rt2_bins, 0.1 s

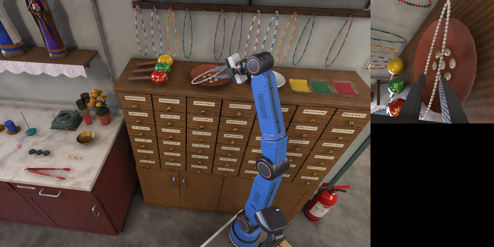R 743 -91 1457, 83 3 -55, -54 -12 -83, 27. Camera 54 654 2055, 57 -45 -69, -62 -79 0

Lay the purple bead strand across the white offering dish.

0 124 123 135 115 123 131 202
